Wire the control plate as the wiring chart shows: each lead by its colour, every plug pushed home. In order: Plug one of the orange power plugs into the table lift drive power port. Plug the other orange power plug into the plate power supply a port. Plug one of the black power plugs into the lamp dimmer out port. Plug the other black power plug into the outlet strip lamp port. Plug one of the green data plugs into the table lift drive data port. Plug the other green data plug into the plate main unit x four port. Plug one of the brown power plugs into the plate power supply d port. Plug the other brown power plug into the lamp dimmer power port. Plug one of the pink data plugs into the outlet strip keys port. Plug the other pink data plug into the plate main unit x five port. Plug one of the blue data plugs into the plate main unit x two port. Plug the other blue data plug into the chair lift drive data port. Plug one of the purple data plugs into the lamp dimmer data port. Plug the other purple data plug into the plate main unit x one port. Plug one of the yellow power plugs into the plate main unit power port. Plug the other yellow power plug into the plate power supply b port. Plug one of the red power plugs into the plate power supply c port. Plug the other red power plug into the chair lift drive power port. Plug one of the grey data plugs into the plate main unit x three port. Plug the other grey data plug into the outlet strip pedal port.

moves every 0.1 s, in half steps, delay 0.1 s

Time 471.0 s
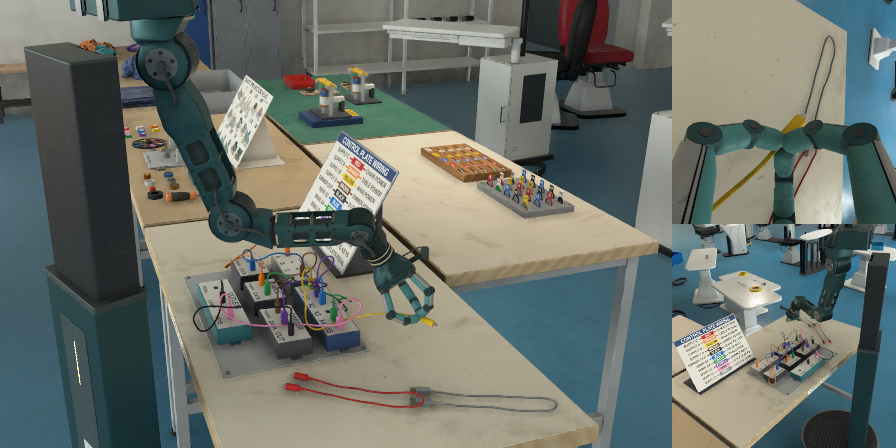C522 R550705624556570455484456412003t500490636i507504634m490506636e450654636

R485366512460460485500t500506496i496497497m508495494
R483366512458460485500t500507495i495497496m509495493
R479366513456462485500t500508495i494496496m510494493
R475368513456464483500i493496495m510494492
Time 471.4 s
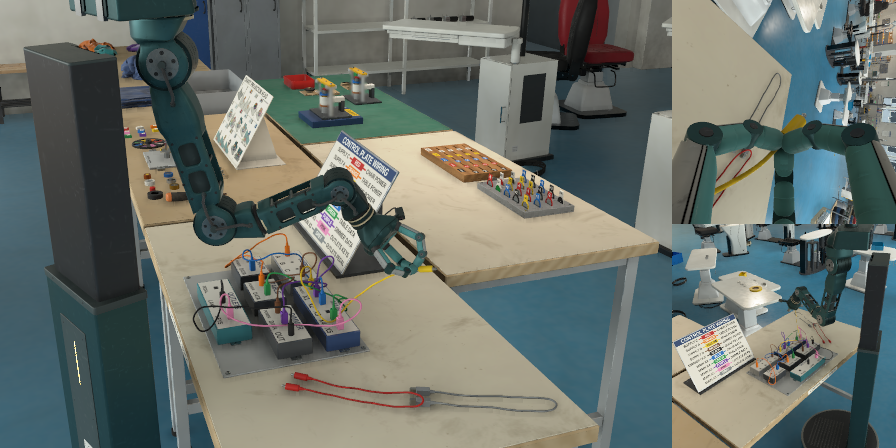C522 R547676626575549457502432426002t500490636i506503634m490506636e442656637

R474368519456464483500
R474372530452460486500m511494492
R476386545446456489500
R478402561444450491500
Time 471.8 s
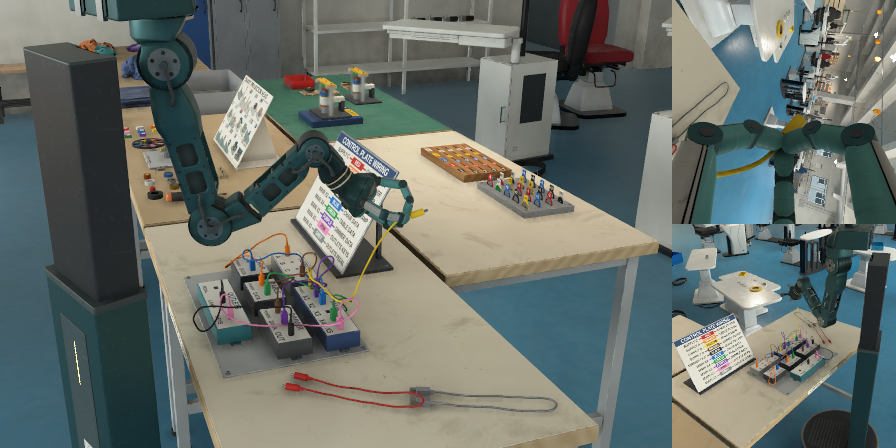C522 R542648632591527468511411455002t500490636i506503634m491505637e439657638

R486434580443446497500
R492464594444444503500
R495490601444442507500i495497496m509495493
R495506605447440509500i494496496m510494492
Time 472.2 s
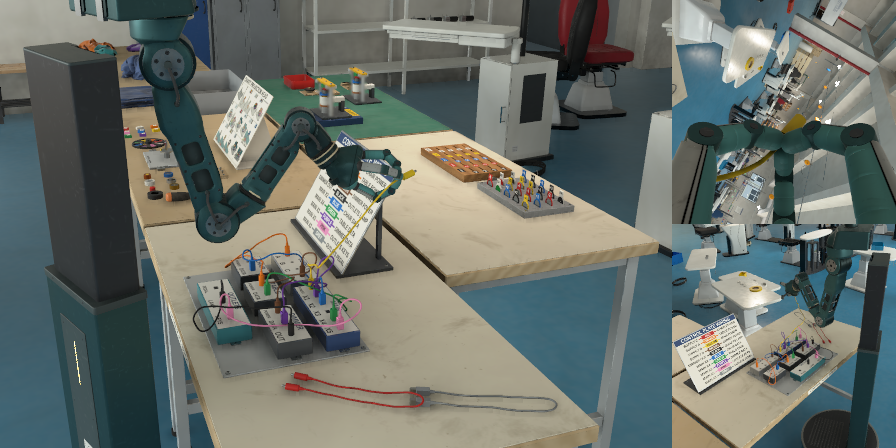C522 R539636650598519497519402499001t500490637i506503634m491505637e442657641

R495522603447440511500t500506496i496498497m508495494
R492530600447442511500
R488538596445442513500
R484544593445442513500
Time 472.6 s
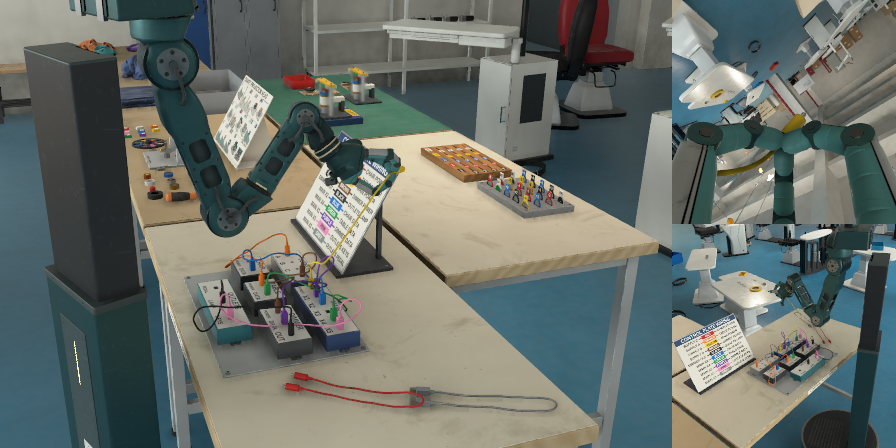C522 R537641672591531528516412545001t500490637i506503634m491505637e445655645

R480558583445442515500t500507496i495497497
R475570576446444519500i496498497
R466580569446444521500
R460586564446444523500
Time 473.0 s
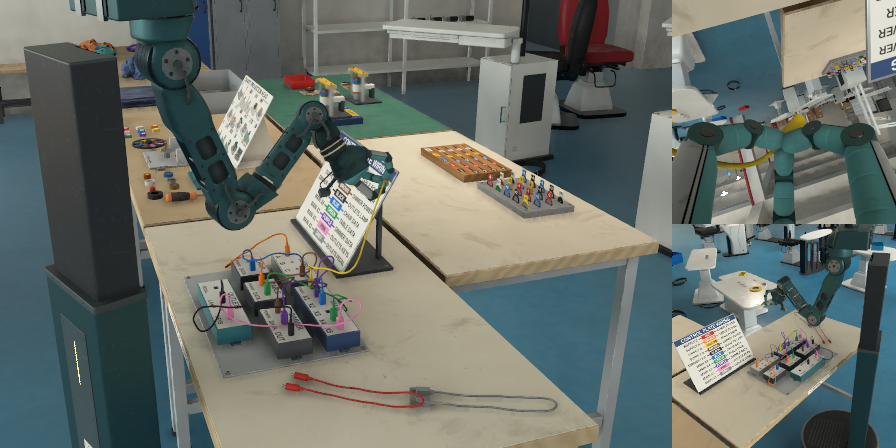C522 R532655690570556545499438579001t500490637i506503634m491505637e447654651

R453596558447446525500
R451604557447446527500
R450610555449446529500
R450614551449448529500t500507495i494497496m509495493
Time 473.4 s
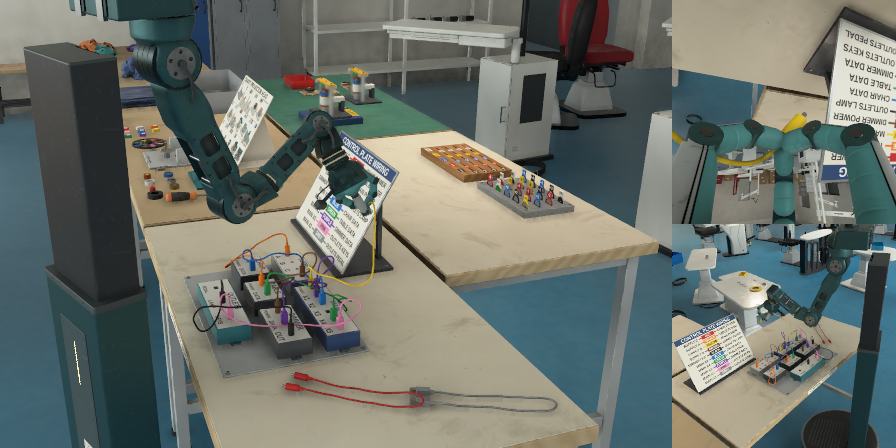C522 R521677702539583539473470591001t500491637i506503634m491505637e448653657

R447616545451448526500t500508494i494496495m510494492
R447614541453448524500t500509494i493496494m511494491
R450604537458450521500
R453590530466454518500
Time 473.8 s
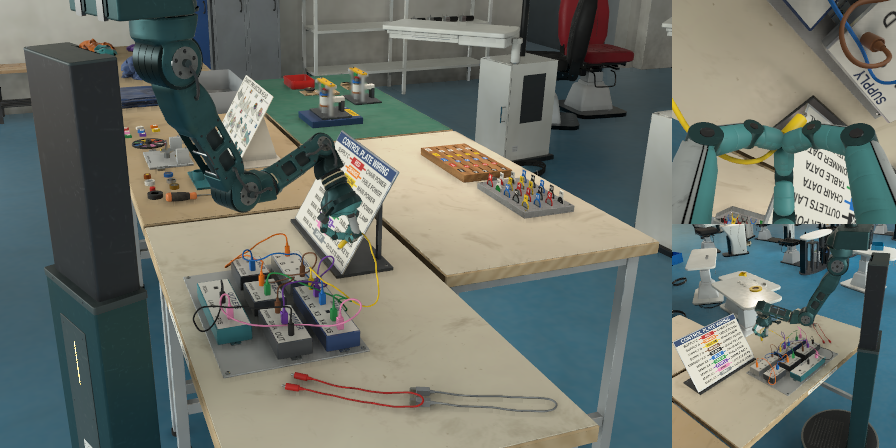C522 R510701711511598516443493582001t500491637i506503634m491505637e449649665

R460572521475464513500
R470556514483472510500
R483542506491484505500
R490532499
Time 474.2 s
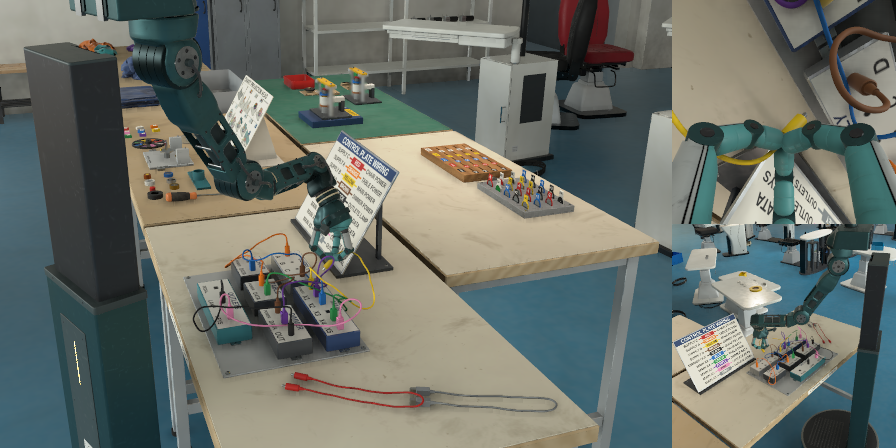C522 R502716715500600500424500565001t500491637i506503634m491505637e450646673

R489520495t500508495i494497496m510494493
R487506494t500507496i496497497m508495494
R483492494
R479482495i495497497
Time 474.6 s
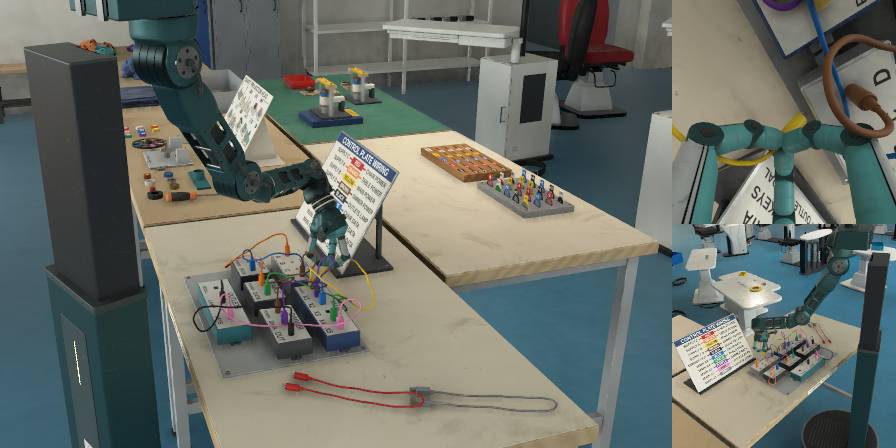C522 R499719714500600500424500565001t500491637i506503634m491505637e449646673

R477482493t500507495
R475484491
R472490489t500506496i497498498m507496495
R472494489i498499498m506496495
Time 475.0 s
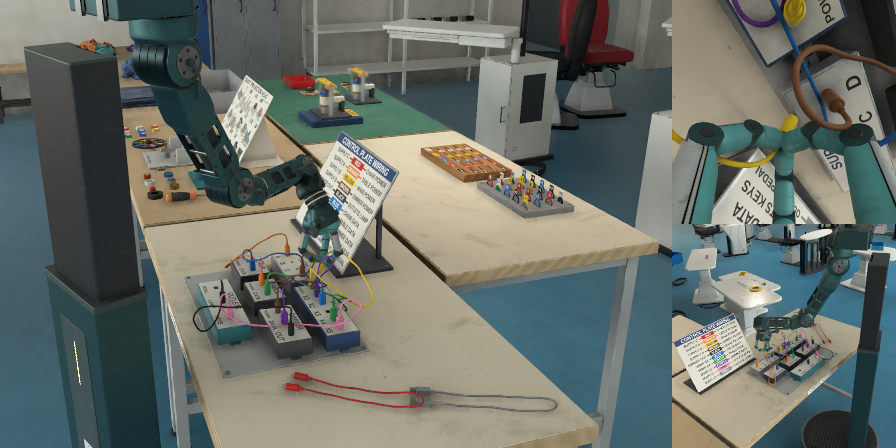C522 R495715712500600500424500565001t500490637i505503635m491505637e445649670

R477498491i497498498m507496495
R481500492t500507496i496498497m508495494
R489496495t500507495i495497496m509495493
R496490499t500508494i494497495m510494492
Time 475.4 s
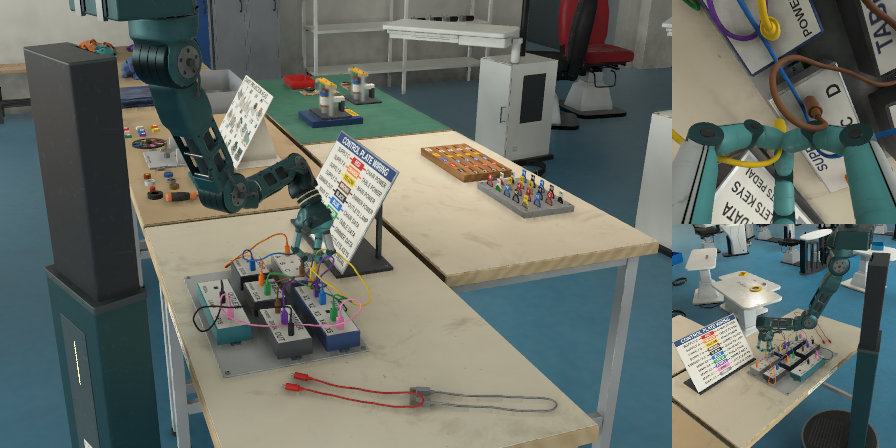C522 R490714711500600500424500565001t500490638i505503635m490506637e442651667

R500480500t500509493i493496494m511494491
R502474500t500508494i494497495m510494492
R502480500t500508495i495497496m509495493
Rt500507495
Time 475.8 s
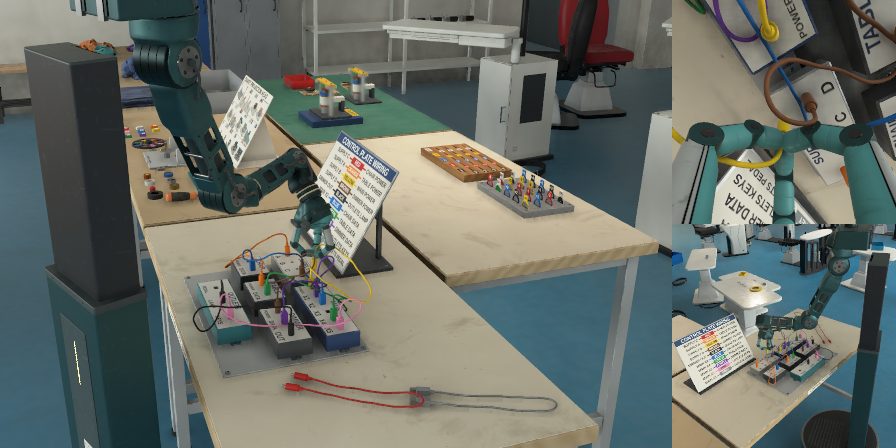C522 R490710711500600500424500565001t500491637i505503635m491505637e442651667

hold
hold
hold
R503474508502498498500t500508495i494497495m509495493
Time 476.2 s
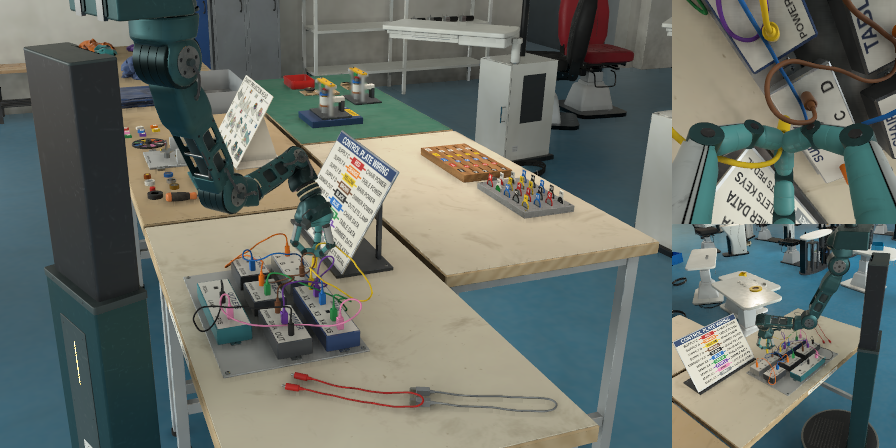C522 R491710711500600500424500565001t500491637i505503635m491505637e442651667

R506448515501496494500m510494493
R511422523503494492500
R512406529507492489500t500508494
R513390537508492485500m510494492
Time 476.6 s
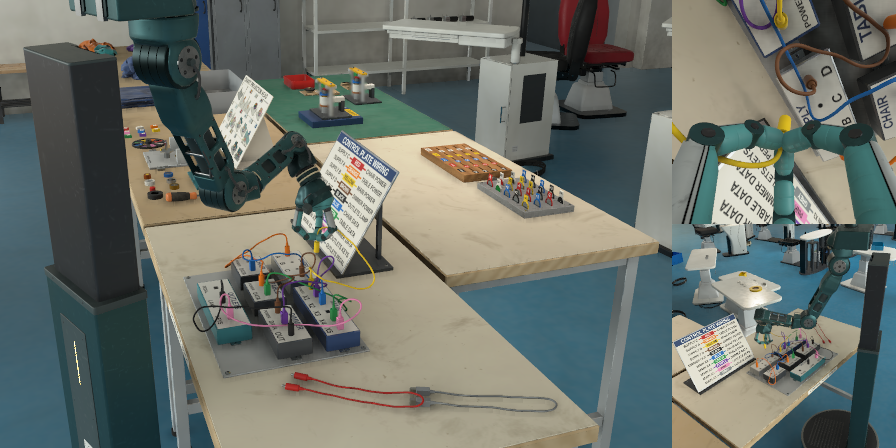C522 R492698714505600502422502562001t500491637i505503635m491505637e442650668

R509384541510490483500t500509493i492496493m511494491
R496392551514488480500t500510493i491495493m512493490
R479418555514490480500t500511492i490494492m513492489
R459494543507498491500
